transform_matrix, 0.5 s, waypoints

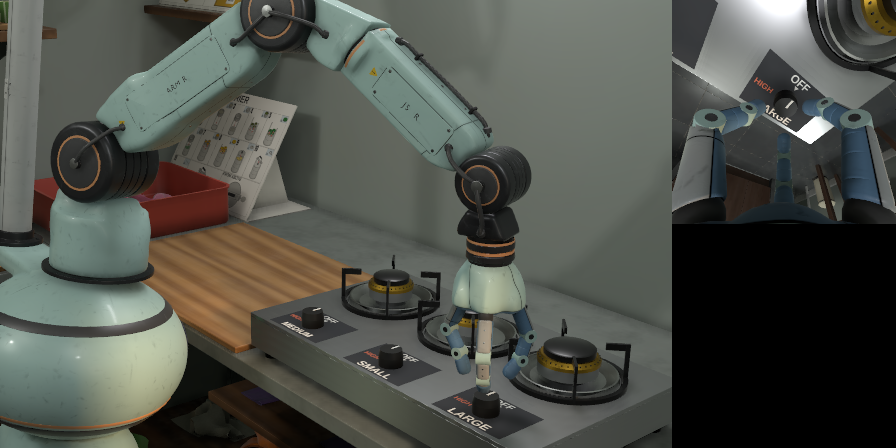R 226 -545 132, 0 -2 -100, 16 -99 2, 48, tips 0 -32 147, 28 16 146, -27 16 146. Base. Camera -638 -1339 673, 59 75 -29, 79 -61 1
matrix: 0.987 0.162 -0.001 0.226 0.162 -0.987 -0.018 -0.545 -0.004 0.018 -1.000 0.132; gripper: 0.048; thumb: 0.000 -0.032 0.147; index: 0.028 0.016 0.146; middle: -0.027 0.016 0.146
base: 0.000 0.000 0.000

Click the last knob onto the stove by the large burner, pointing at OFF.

matrix: 0.987 0.161 -0.002 0.210 0.161 -0.987 -0.017 -0.512 -0.005 0.017 -1.000 0.220; gripper: 0.142; thumb: 0.000 -0.082 0.146; index: 0.071 0.041 0.146; middle: -0.071 0.041 0.146
